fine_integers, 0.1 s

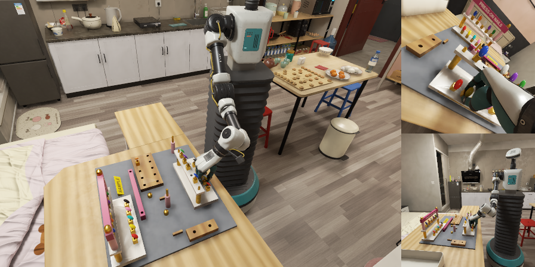R 584 -324 48, 2 -6 -100, 24 -97 6, 4, tips 15 33 124, 16 59 126, 7 45 63, -10 42 56, -22 41 51. Base. Camera 1205 -486 801, -77 17 -62, 18 98 5
58363,-32434,4812,30570,3736,203,381,1533,3302,12424,1630,5860,12569,656,4505,6264,-970,4247,5591,-2185,4138,5073,0,0,0

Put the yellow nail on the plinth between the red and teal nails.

58271,-32447,4714,30573,3739,180,0,1725,4348,12121,1793,4697,12186,654,4504,6252,-985,4193,5623,-2151,4142,5066,3,8,0
